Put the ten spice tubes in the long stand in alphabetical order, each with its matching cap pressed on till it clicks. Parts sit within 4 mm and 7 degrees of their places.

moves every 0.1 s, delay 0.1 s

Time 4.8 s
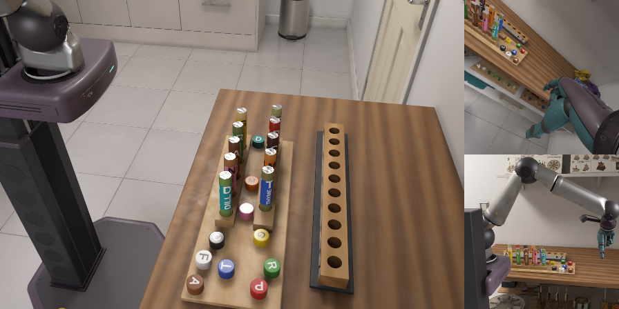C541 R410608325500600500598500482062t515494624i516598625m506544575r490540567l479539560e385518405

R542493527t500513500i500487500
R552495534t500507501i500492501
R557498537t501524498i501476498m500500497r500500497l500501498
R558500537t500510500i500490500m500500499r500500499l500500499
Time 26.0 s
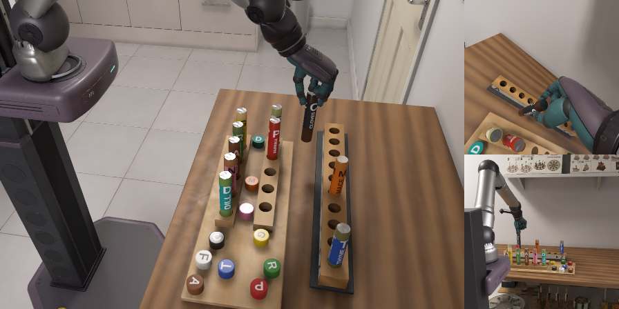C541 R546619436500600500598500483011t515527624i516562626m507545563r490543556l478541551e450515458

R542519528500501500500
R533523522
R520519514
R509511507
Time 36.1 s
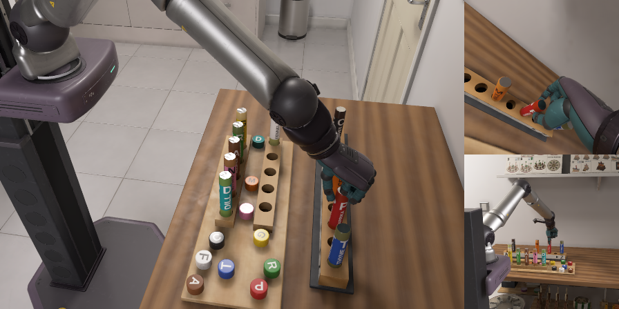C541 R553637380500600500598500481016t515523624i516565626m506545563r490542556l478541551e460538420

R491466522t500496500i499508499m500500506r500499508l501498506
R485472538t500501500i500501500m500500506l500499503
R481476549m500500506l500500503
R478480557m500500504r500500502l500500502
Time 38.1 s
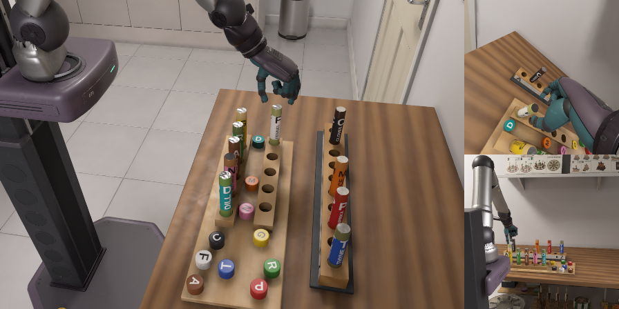C541 R527627448501600500599499484029t515516624i515577625m506544574r490540566l479540559e441510461

R499512500t500505500i500495500
R499525500
R498531499t500505500
R499526499t500504500i500496500
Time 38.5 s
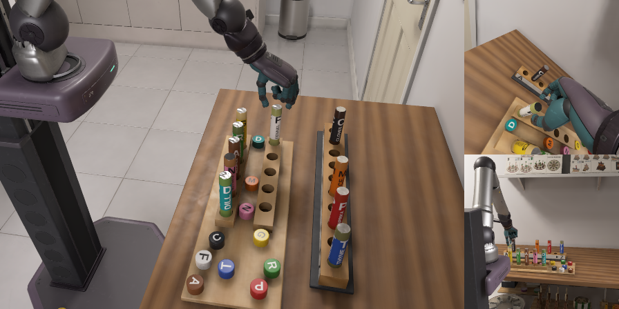C541 R527632449500600500599500484023t515520624i516572625m506544574r490540566l479540559e444511460

R499515499t500504500i500496500
Rt500504500i500496500
Rt500504500i500495500
R499500499t500504500
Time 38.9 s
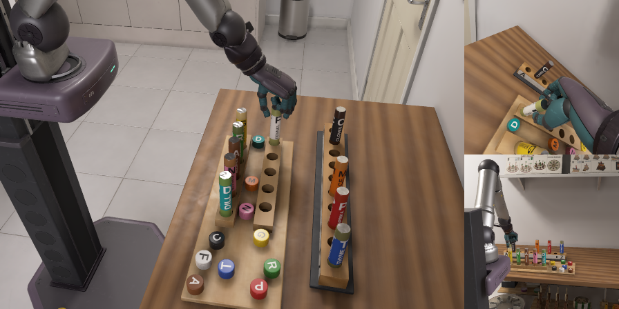C541 R527638449500600500599500484016t515525624i516568625m506544574r490540566l479540559e448514456

Rt500504500i500495500
Rt500504500i500495500
Rt500501500i500499500
Rt500505498i500495498m500500499r500500499
Rt501510497i501491497m500500497r500500497l500500497
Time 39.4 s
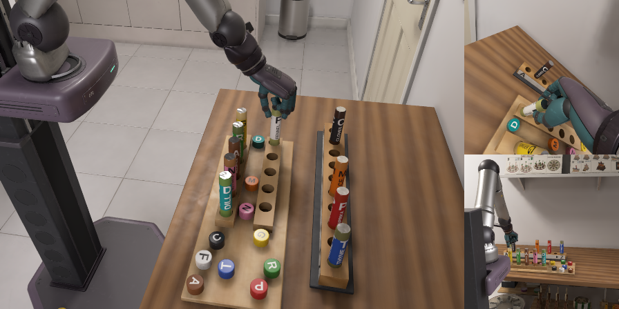C541 R527638449500600500599500484012t515527625i516565626m506544574r490540566l479540559e448514456

hold
R498496500i501491498m500500497r500500497
R498489500m500500497r500500497l501501498
R499479500m500500497l501501498
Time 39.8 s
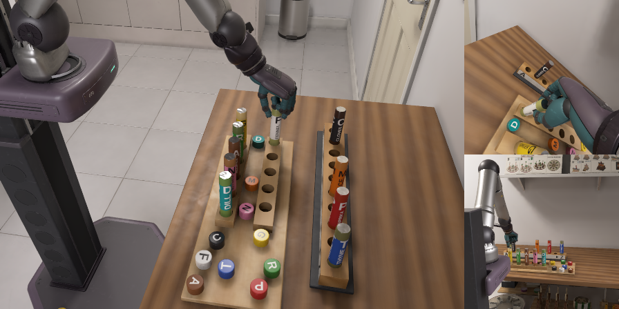C541 R527638449500600500599500484010t515528624i515564625m506544571r490540563l479540556e448514456

R499469499m500500497r500500497l501501498
R504466496m500500497l500500498
R511472490t500510498m500500497r500501497l500500498
R524479482
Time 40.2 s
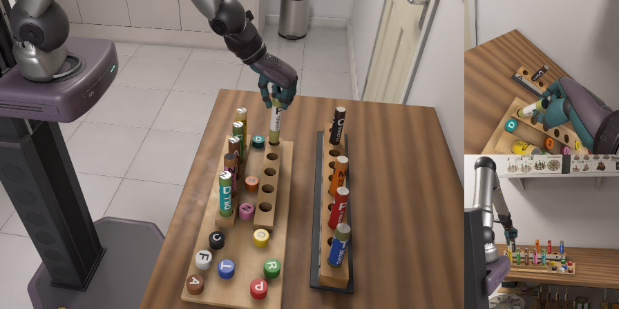C541 R527630448501600500599499484011t515528624i515564625m507544567r490540560l479541554e443511460

R537485473500501501500m500500497r500501498l500501498e518511497
R547487466e527517495
R551488462500502500500m500501498r500501498e531521492
R551491462e533525488
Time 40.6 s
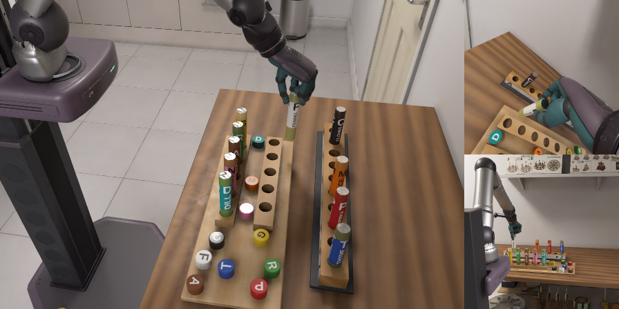C541 R538624441499600500599500483010t515529624i515564625m507544564r490541557l478541551e447513459

R550496462e534529486
R542505468500501500500e533530485
R531515475e528527486
R518517484500501499500e520520489
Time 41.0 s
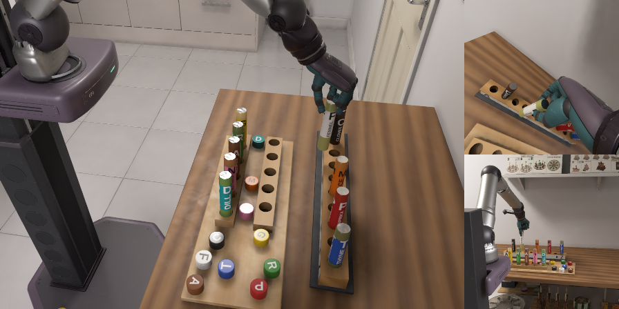C541 R555622429499600500598501482011t515529624i515564625m507545563r490542556l478542551e458522455

R508512493
hold
R499500500
hold
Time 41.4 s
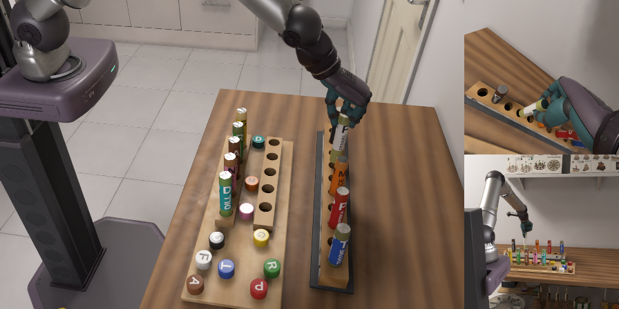C541 R560627425500600500598500481011t515529624i515564625m507545563r490542556l478542551e463527453

hold
R500505500
R501511500
R501518500
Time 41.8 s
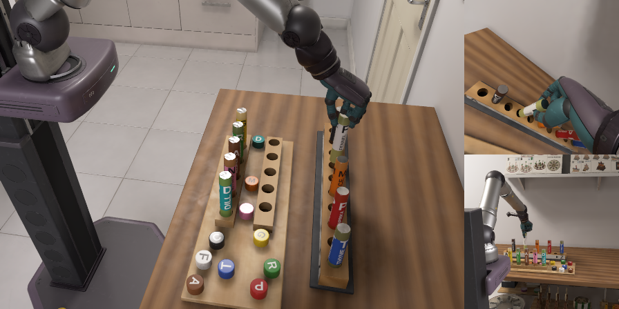C541 R560627425500600500598500481011t515529624i515564625m507545563r490542556l478542551e463527453

R500521500
R499524500
R498525500
R498519499
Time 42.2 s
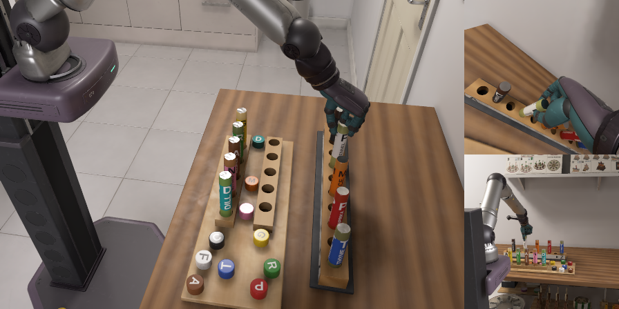C541 R561634425500600500598500481011t515529624i515564625m507545563r490542556l478542551e465530451

hold
hold
hold
R499500500
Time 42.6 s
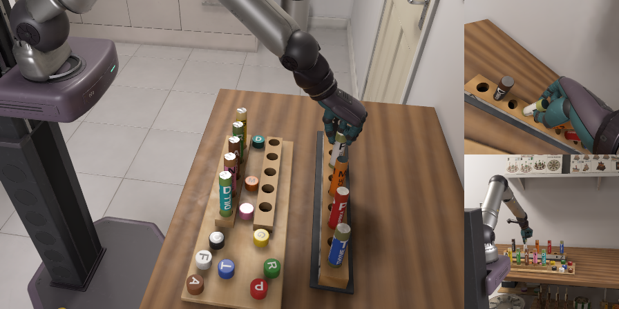C541 R561639425500600500598500481011t515529624i515564625m507545563r490542556l478542551e467532450

hold
Rt500504499i501495499
R499498500t501500500i500499500
R499497500t500498500i500502500
R499495500t500496500i500504500
R499487500t500490500i500511500m500500502r500499502l500499501
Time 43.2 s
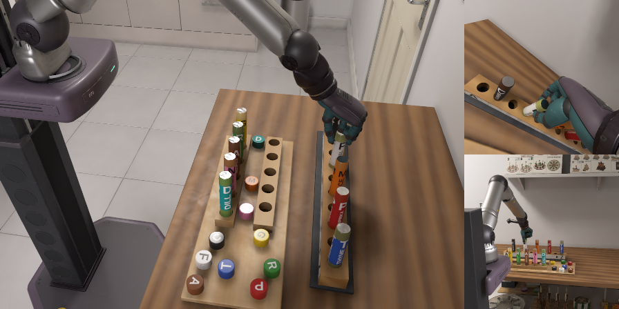C541 R561639425500600500598500481013t515527624i515565626m507545563r490542556l478542551e467532450

R499474500t500490500i500511500m500499506r500499506l501497503
R494466501t500493500r500500505l500498505
R486467504m500500506r500499503l500499503
R472472509500499500500m500500506r500500502l500500502
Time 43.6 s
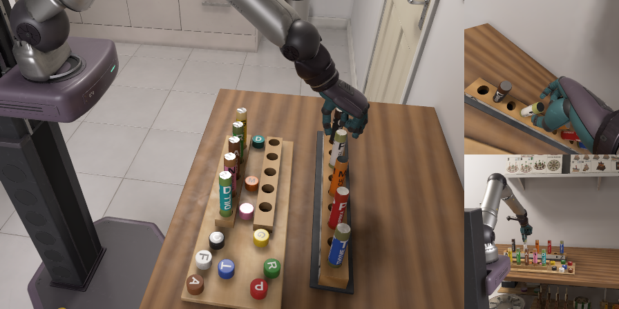C541 R561632426500600500598500481028t515518624i515576626m507544568r490541561l479539554e465529452

R460476515r500500502l500500502
R450478518500498500500r500500502
R445480521501498501500r500500502
R443482521500498501500r500500502l501500502
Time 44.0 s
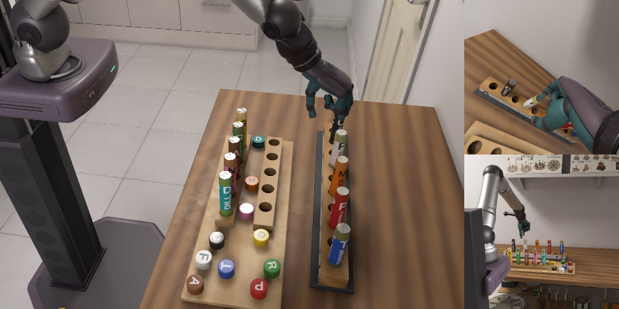C541 R550624430501600500598499482029t515517624i515577626m507544573r490541563l478539557e454519454

R442485521500498501500
R442491521500497500500r500500502
R441499520l500500501
R442508519501498501500
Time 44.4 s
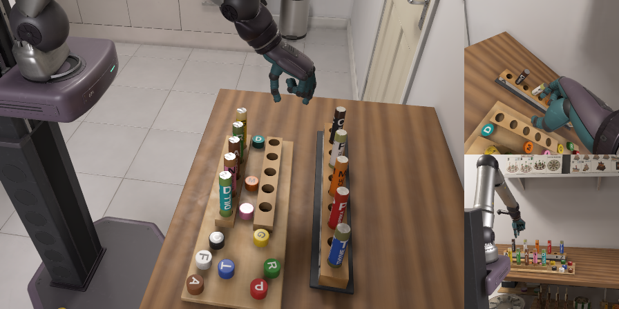C541 R531618437500600500599500484029t515517624i515577626m507544574r490541565l479539559e439508456

R444516518501498501500
R452521516
R463522511500498500500
R476518507
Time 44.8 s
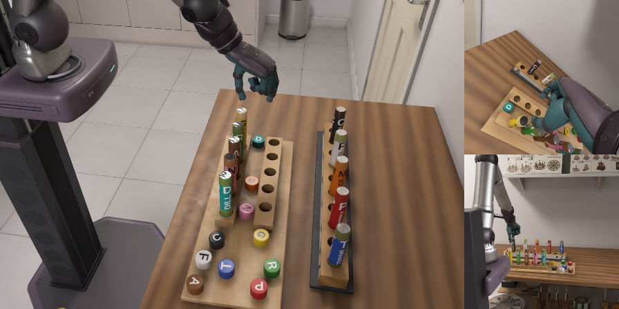C541 R512623443500600500599500487029t515517624i515577626m507544574r490541566l479539559e428504453

R487510503
hold
hold
hold
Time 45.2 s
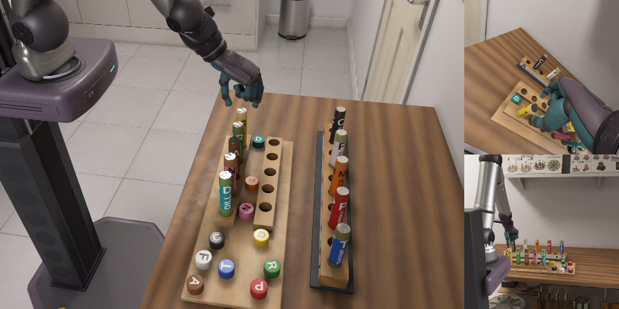C541 R506627445500600500599500488029t515517624i515577626m507544574r490541566l479539559e427504448

R499513499t500505500i500494500
R499525499
R499531499t500505500i500494500
R499526500t500504500i500494500
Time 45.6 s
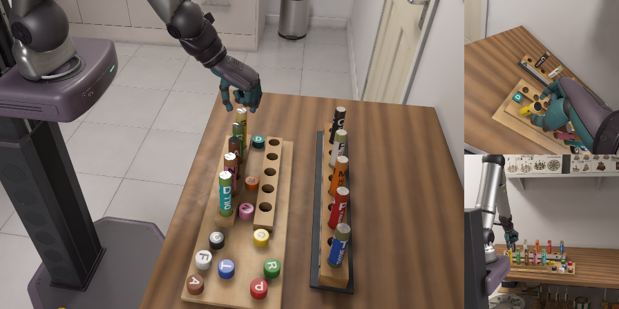C541 R506632445500600500599500488022t515521624i515572626m507544574r490541566l479539559e430505446

R499516500t500504500i500494500
Rt500504500i500494500
Rt500504500i500494500
Rt500504500i500494500
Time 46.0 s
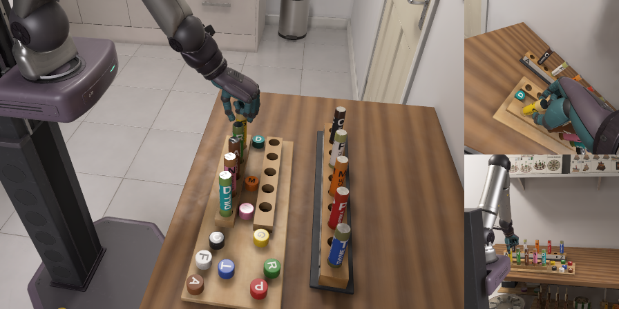C541 R506638445500600500599500488015t515525624i515565626m507544574r490541566l479539559e436509441

Rt500505500i501493500
Rt500503499i501496499
Rt500507498i501492497m500499499r500500498l500500499
Rt501511497i502489496m500500497r500500497l501500497
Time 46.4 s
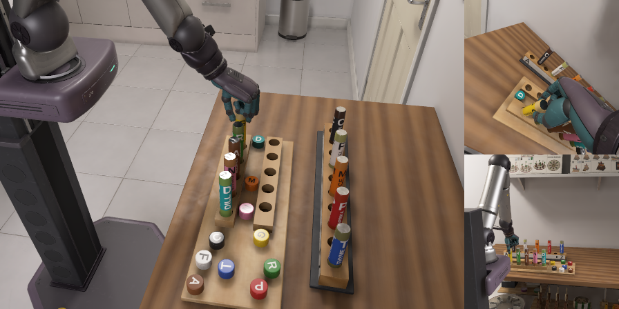C541 R506638445500600500599500488012t515526625i516562626m507544574r490541566l479539559e436509440

hold
Rt501512497m500500497r499500497l501501497
R499496500m500500497r499500497l501500498
R499489500m500500497l500500498
